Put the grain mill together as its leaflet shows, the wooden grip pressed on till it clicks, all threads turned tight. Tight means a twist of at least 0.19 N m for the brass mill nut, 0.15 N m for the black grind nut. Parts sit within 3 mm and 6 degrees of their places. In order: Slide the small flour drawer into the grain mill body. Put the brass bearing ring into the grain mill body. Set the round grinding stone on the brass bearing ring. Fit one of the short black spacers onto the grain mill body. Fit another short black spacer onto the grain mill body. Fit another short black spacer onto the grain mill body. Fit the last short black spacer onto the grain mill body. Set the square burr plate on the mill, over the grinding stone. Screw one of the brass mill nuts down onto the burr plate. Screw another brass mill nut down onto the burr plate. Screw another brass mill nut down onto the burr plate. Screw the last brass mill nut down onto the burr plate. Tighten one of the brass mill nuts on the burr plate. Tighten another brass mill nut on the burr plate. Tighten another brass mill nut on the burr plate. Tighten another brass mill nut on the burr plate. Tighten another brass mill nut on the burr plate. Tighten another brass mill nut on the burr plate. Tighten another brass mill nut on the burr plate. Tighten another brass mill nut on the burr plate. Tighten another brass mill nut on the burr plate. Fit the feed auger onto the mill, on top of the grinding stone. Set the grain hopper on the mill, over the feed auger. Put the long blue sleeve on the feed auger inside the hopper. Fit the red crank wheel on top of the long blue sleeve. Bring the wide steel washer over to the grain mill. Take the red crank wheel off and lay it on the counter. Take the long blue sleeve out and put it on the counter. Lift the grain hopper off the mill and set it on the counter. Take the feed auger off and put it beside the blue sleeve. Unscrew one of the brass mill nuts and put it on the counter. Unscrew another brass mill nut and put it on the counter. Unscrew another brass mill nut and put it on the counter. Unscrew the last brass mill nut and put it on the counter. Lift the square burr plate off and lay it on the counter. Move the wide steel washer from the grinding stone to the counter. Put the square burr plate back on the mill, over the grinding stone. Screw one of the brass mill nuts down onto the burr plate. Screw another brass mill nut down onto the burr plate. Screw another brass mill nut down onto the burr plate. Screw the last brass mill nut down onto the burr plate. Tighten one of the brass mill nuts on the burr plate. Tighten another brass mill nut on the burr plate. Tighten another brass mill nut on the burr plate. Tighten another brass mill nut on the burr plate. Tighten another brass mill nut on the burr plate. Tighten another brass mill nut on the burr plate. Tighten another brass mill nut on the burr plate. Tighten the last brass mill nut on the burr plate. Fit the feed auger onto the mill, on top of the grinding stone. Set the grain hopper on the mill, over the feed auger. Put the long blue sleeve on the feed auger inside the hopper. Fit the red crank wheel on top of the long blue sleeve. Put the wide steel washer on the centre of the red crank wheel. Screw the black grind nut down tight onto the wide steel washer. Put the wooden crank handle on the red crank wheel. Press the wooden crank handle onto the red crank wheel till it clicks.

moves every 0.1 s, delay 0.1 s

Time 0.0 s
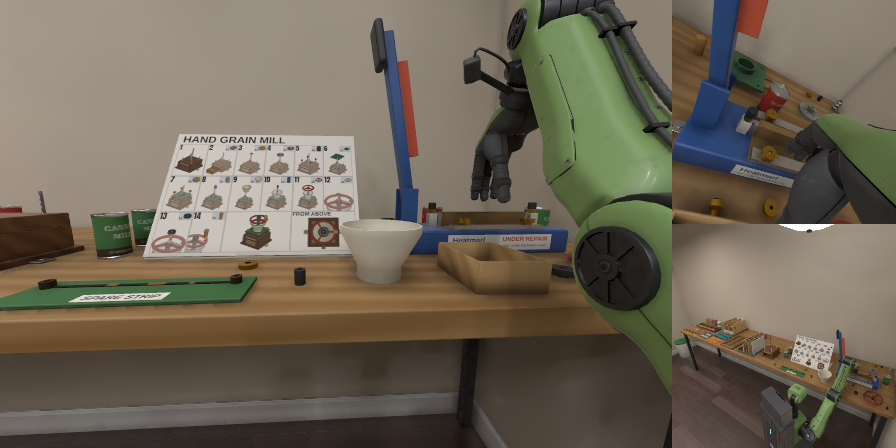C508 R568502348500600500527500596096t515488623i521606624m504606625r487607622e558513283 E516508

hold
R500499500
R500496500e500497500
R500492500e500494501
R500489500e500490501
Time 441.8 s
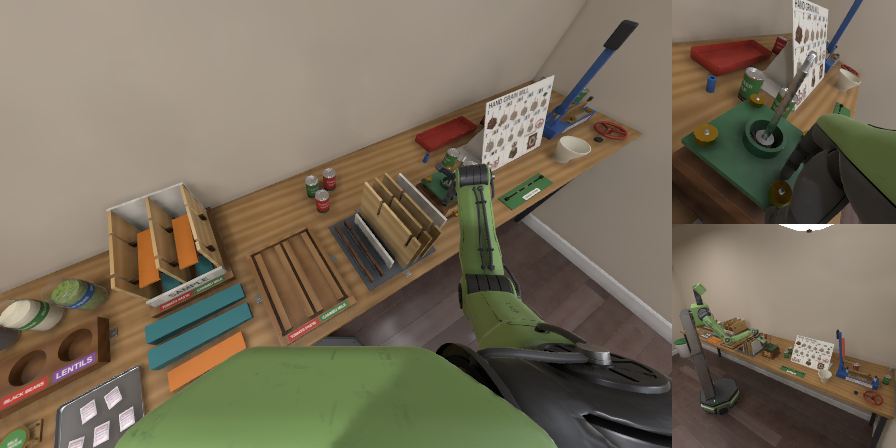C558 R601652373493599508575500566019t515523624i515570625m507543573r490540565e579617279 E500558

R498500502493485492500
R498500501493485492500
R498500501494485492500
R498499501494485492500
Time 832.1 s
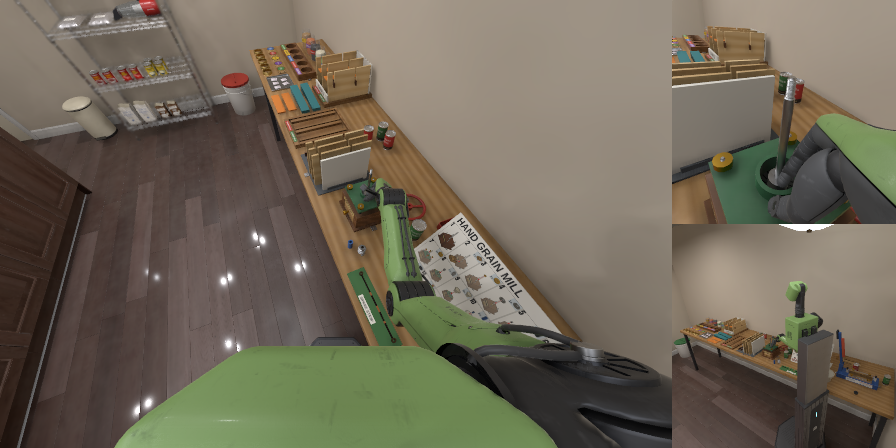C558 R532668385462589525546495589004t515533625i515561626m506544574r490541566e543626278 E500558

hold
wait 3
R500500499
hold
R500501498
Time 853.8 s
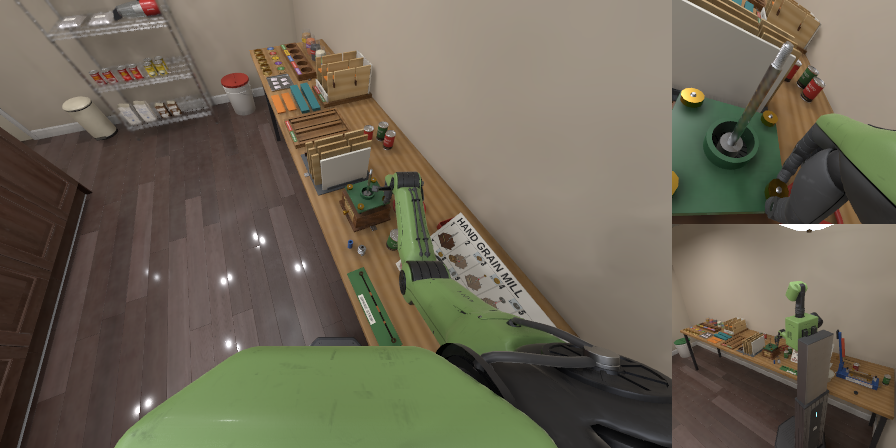C558 R550669385500600500508500600008t518531624i516563625m506544564r490542557e550620287 E500558

R497501499500484489500t502527489i502472487m500501499
R497501499501484489500t508529487i496471485
R499501499501485489500
R500500498502485489500i505471487
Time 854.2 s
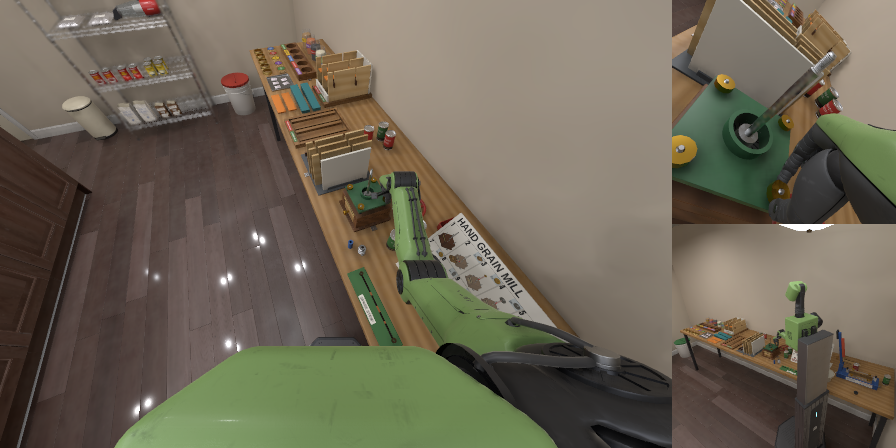C558 R550669385518598503482500598008t516531624i516562625m506545563r489543556e549620287 E500558

R499501498503485489500i505472487
R499501498503485489500
R498501498504486489500t502528488i506470486
R498501498504487490500
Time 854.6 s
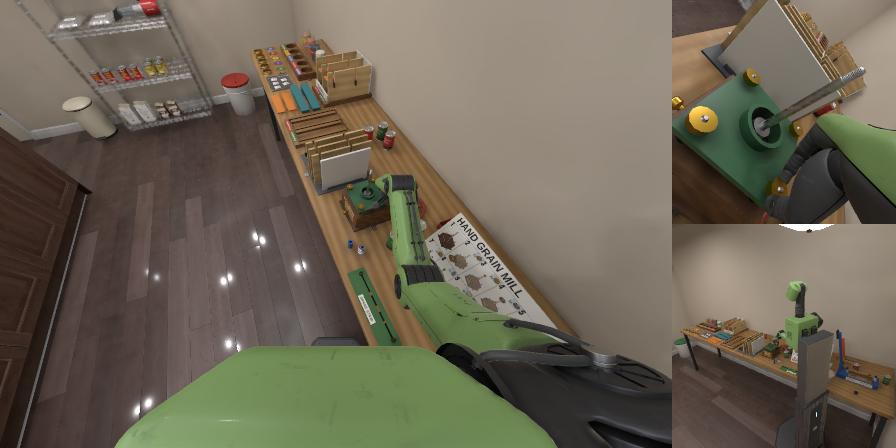C558 R550669385530595512463500593007t520532623i515563625m506545562r489543556e548621285 E500558

R499501498503492493500
hold
Rt499527489
R500501499500500500500
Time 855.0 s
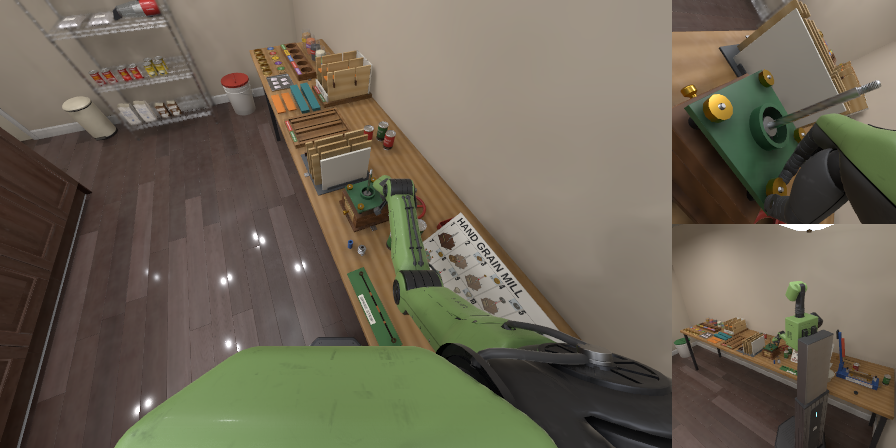C558 R550669385536591518454500589007t519532623i515563625m506545562r489543556e547623283 E500558

hold
hold
hold
Rt500520493i504477491
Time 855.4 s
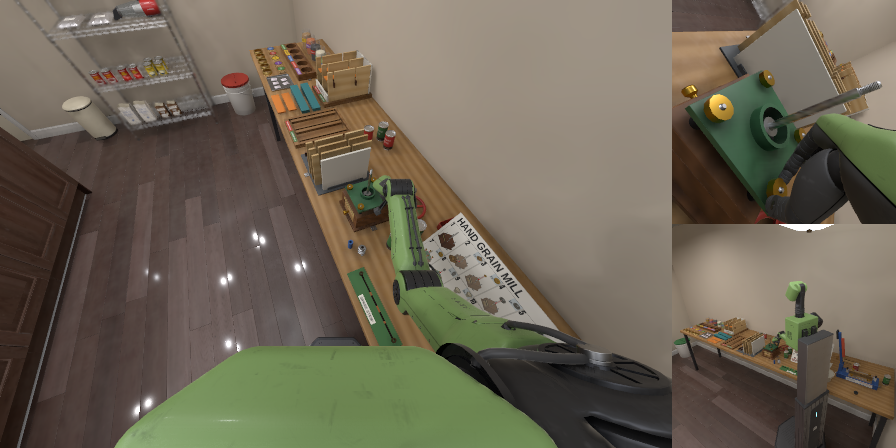C558 R550669385536591519454500589007t518532623i515563625m506545562r489543556e547623283 E500558

Rt500506498i501493498
Rt500499500i500501500
Rt500498500i500502500
Rt500497500i500502500
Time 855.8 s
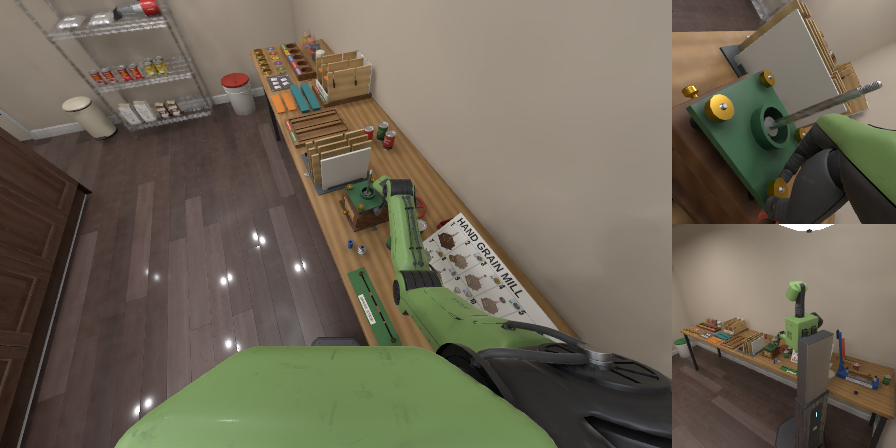C558 R550669384536591518454500589010t518531623i515566625m506545562r489543556e547623283 E500558

Rt500495500i500503500m500500501r500500501
Rt498495501i500503500m500499505r500498505
Rt498496501i500503500m500499506r501499505
R500499501500501501500i500501500m500500506r501499505
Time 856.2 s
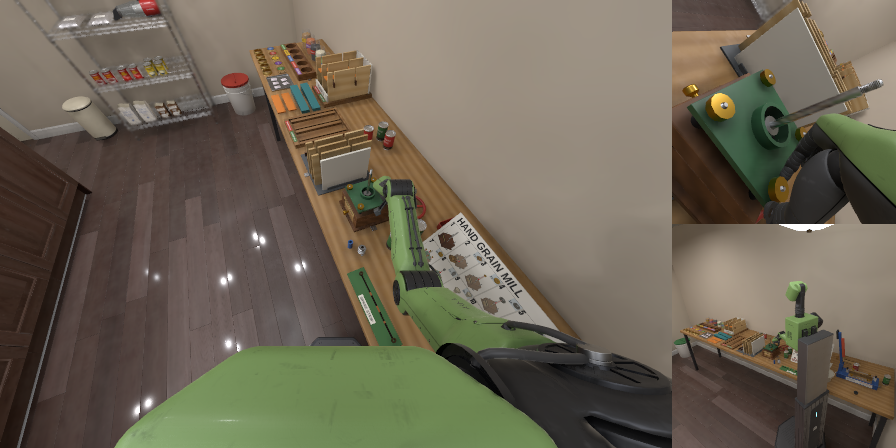C558 R550669384536591518454500589016t517525624i515569625m506544565r489541559e547623283 E500558

R500499501498507505500t499499500m500501504r500499505
R501499502496512510500m500501503r500499505
R501499502496514511500t499500500m500500502
R502499502496515511500m500500502
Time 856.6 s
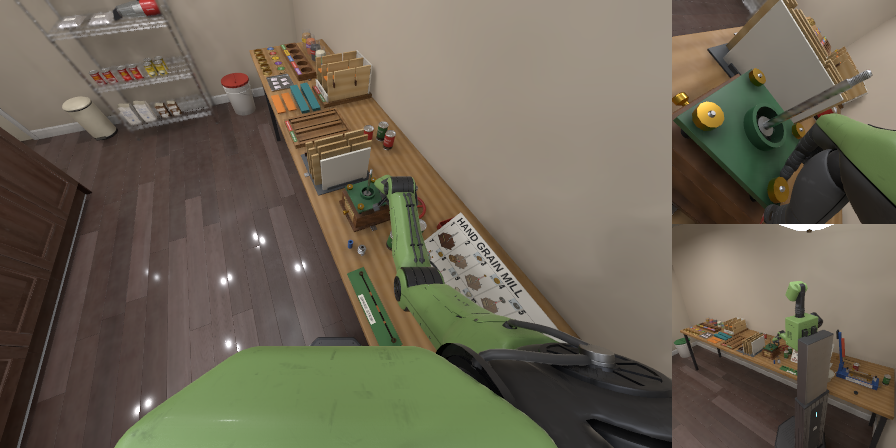C558 R550669385529595511464500593018t516524624i515570625m507545571r490540565e548622284 E500558

R502499501497515511500
R502499501498515511500m500500502
R501500500499515511500
R502500500499516511500
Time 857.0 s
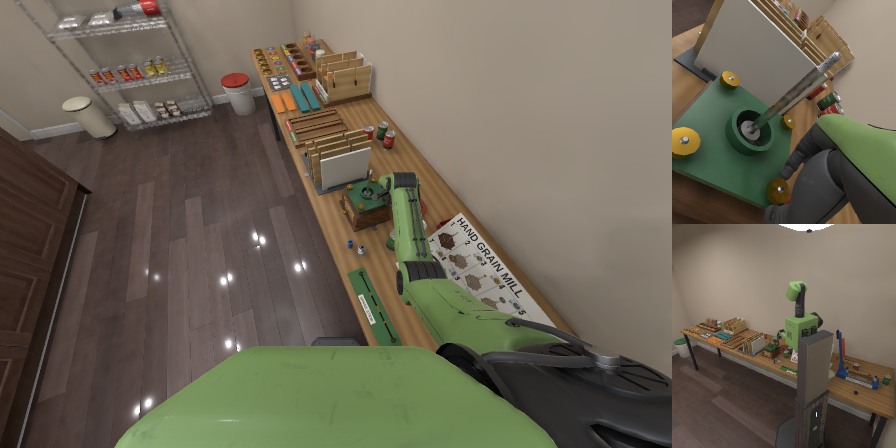C558 R550669385513599502489500599018t515524624i515570625m507544573r490540566e549620287 E500558

R502500500499516511500m500499501
R502499501500516510500
R502500500501515510500
R502500499502515510500
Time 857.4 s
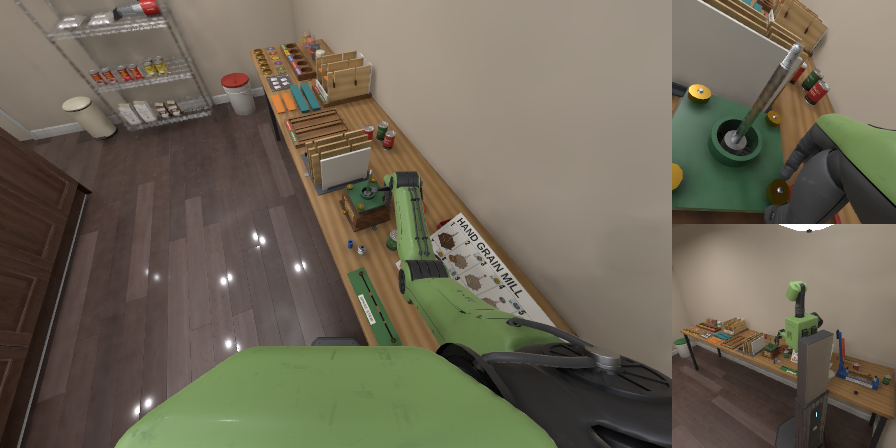C558 R550669385500600500509500600018t515524624i515570625m507544574r490540566e550619287 E500558

R502500499502516511500
R502500499503516511500
R502500499503515511500
R502501498504514510500
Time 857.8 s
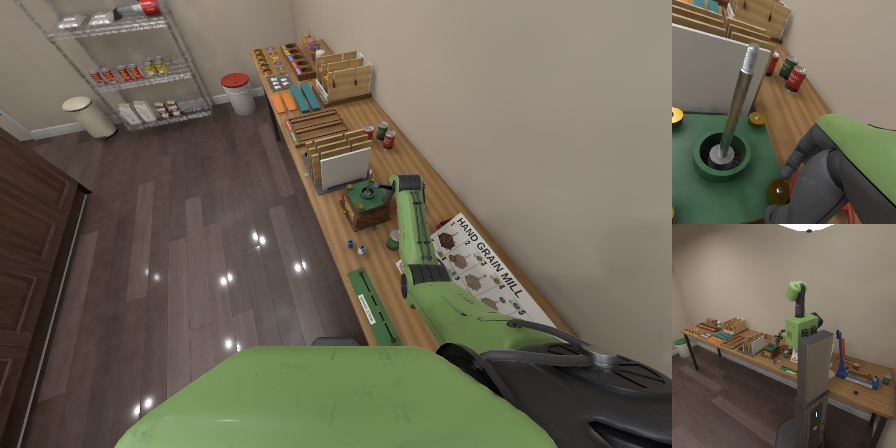C558 R550669385484599505531500595018t515524624i515570625m507543574r490540566e551621285 E500558

R502500499505514511500
R502500498505513510500
R501500499503508506500
hold
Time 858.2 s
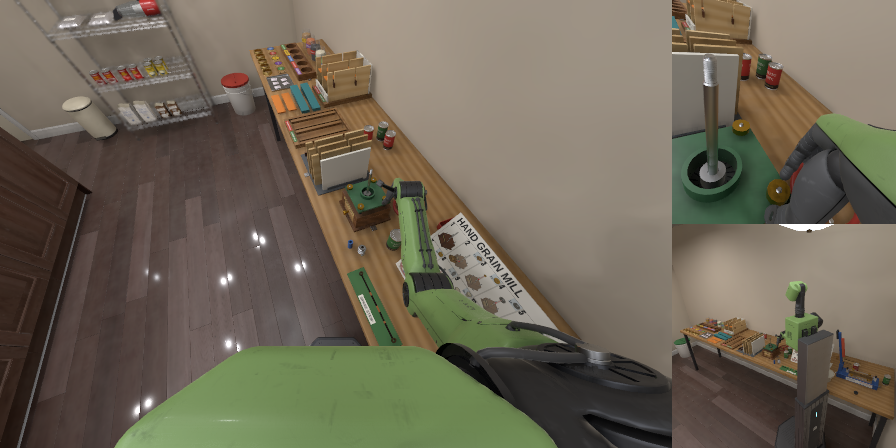C558 R551669384472595515549500587018t515524624i515570625m507543574r490540566e552623282 E500558

hold
hold
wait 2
R499500500
hold
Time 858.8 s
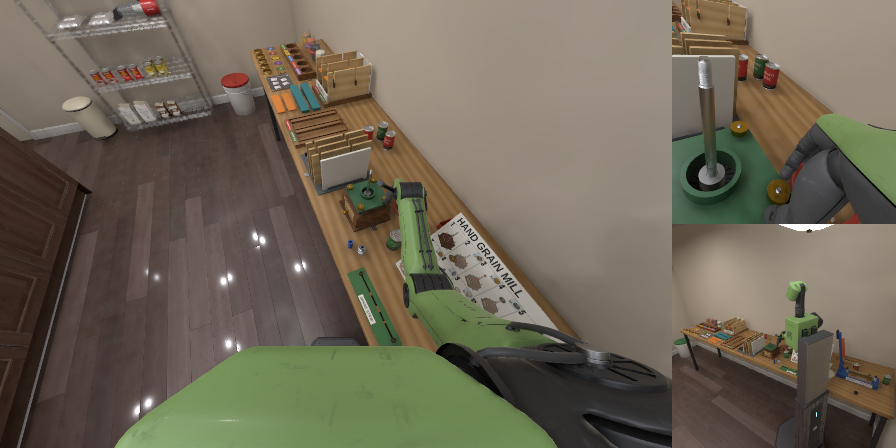C558 R550669385472595516549500587018t515524624i515570625m507543574r490540566e552623281 E500558

hold
Ri500499500
Rt500504500i500495500
hold
Rt500504500i500494500
Rt500504500i501494500
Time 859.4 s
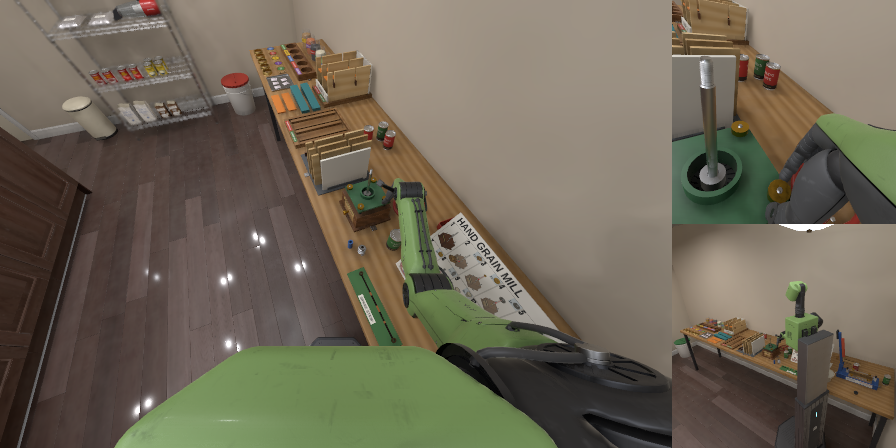C558 R550669385472595516549500587012t515527624i515566626m507543574r490540566e552623281 E500558

Ri501494500
Rt500499500i500497499
Rt501513496i502485495m500500499r500500499
Rt502525491i504474489m500500497r500500497
Rt503532486i506468484
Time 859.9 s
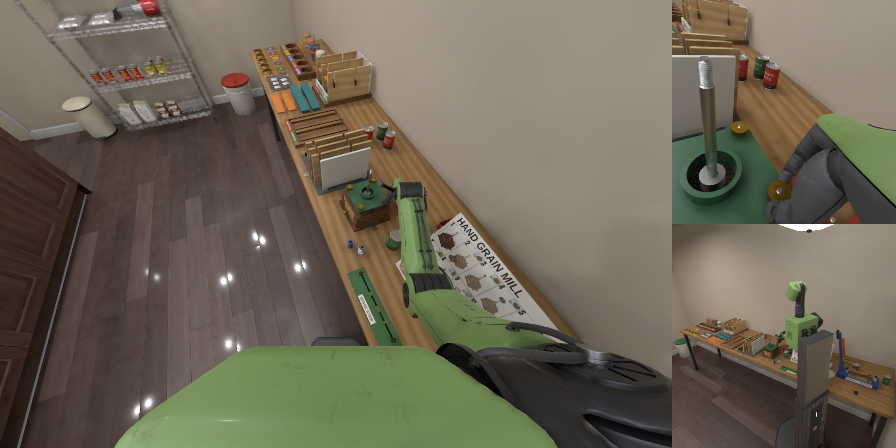C558 R550669385472595516549500587008t515530624i515562625m507544573r490540565e552623281 E500558

Rm500500497r500500497
R499500500499497497500t504531487i506468485m500500497r500500497
R498500501497491493500m500500497
R498499501495487490500t504531487m500500497r500500497
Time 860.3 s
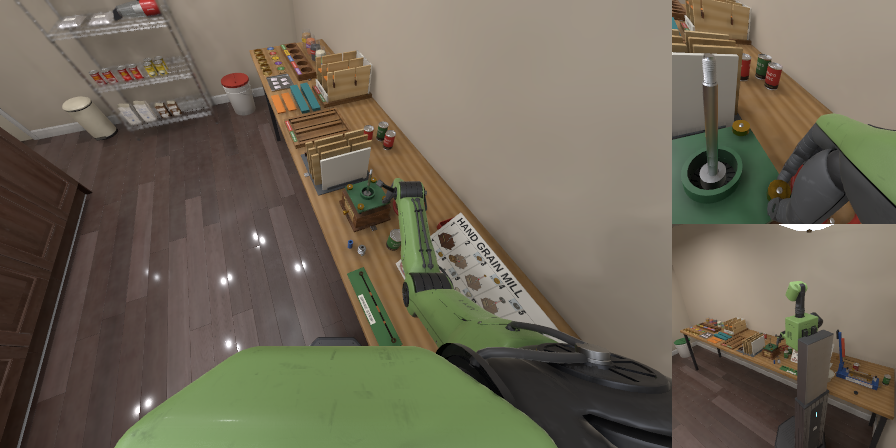C558 R550669385474595514546500589007t515531624i516562625m507544569r490540561e552623282 E500558

R498500501495485489500
R497500501496485489500m500500497r500501497
R497500501497485489500
R497500500497484489500m500500497r500501498
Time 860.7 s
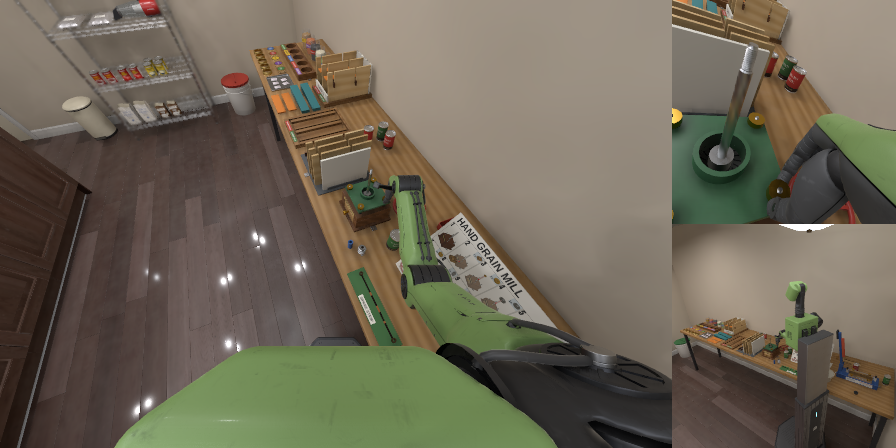C558 R550669385487599504527500596007t516531624i516562625m507544566r490541558e551621285 E500558

R497500500498484489500
R497500500498485490500
R497500500499485490500i506468484m500501499r500501499
R497501499500484489500
